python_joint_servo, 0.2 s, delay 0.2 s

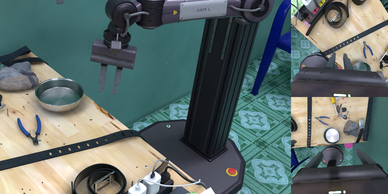R joints 101 37 -117 89 -70 9 141, 527 -216 343, 0 0 -100, 0 -100 0, 110. L joints 16 1 -28 78 4 -84 64, 539 77 184, 19 7 -98, 65 -75 8, 24. Torso joints 881. Camera 1157 783 841, -60 -55 -58, -72 68 10
right.servo_j([1.769, 0.653, -2.048, 1.552, -1.216, 0.162, 2.462])
right.gripper.move(0.110)
left.servo_j([0.277, 0.017, -0.487, 1.366, 0.077, -1.458, 1.124])
left.gripper.move(0.024)
torso.move(0.881)

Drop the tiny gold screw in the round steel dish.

right.servo_j([1.769, 0.652, -2.048, 1.551, -1.216, 0.162, 2.462])
left.servo_j([0.175, -0.080, -0.405, 1.273, 0.264, -1.433, 1.322])
